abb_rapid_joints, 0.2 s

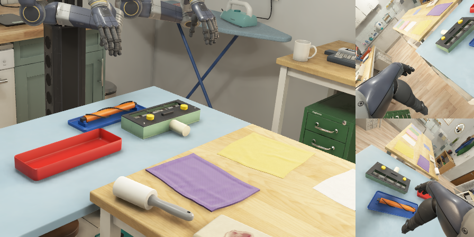R joints -54 88 51 95 -68 -99 -31, 521 -109 244, 0 0 -100, 100 0 0, 96, tips 15 -12 123, 21 106 124, 4 106 125, -13 107 122, -28 104 102. L joints 74 83 -50 108 76 -98 26, 444 337 220, 0 0 -100, -100 0 0, 96, tips 15 12 123, 21 -106 124, 4 -106 125, -13 -107 122, -28 -104 102. Torso joints 526. Base. Camera 2171 -986 768, -75 54 -38, 56 83 7
T_ROB_R: MoveAbsJ [-54.5,88.1,50.9,95.2,-68.5,-98.5,-30.8], vmax, fine, tool0;
T_ROB_R: g_MoveTo 96.0;
T_ROB_R: Set_thumb [14.9,-12.0,123.1];
T_ROB_R: Set_index [21.1,105.6,124.2];
T_ROB_R: Set_middle [3.9,106.3,125.3];
T_ROB_R: Set_ring [-12.6,106.7,121.6];
T_ROB_R: Set_little [-28.1,104.3,102.2];
T_ROB_L: MoveAbsJ [73.6,83.2,-50.2,108.2,76.4,-97.5,26.1], vmax, fine, tool0;
T_ROB_L: g_MoveTo 96.0;
T_ROB_L: Set_thumb [15.1,12.0,123.1];
T_ROB_L: Set_index [21.1,-105.7,124.2];
T_ROB_L: Set_middle [4.0,-106.2,125.3];
T_ROB_L: Set_ring [-12.5,-106.9,121.5];
T_ROB_L: Set_little [-28.1,-104.4,102.2];
Set_torso [525.6];
Set_base [0.0,0.0,0.0];

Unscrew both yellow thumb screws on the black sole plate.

T_ROB_R: MoveAbsJ [-54.6,88.1,50.9,95.2,-68.5,-98.5,-30.7], vmax, fine, tool0;
T_ROB_L: MoveAbsJ [73.7,83.2,-50.2,108.2,76.5,-97.5,26.0], vmax, fine, tool0;
Set_base [7.0,-34.2,2.9];
